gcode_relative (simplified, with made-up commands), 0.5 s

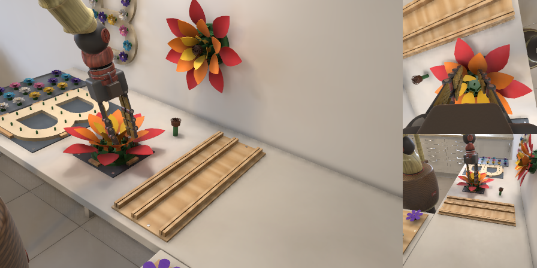R 532 79 83, 17 -16 -97, -99 2 -17, 40. Base. Camera 53 -737 647, 59 62 -51, 74 -66 6

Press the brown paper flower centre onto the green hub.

G91 G1 X15.2 Y5.6 Z37.8 A-0.5 B0.7 C6.8 S45.6
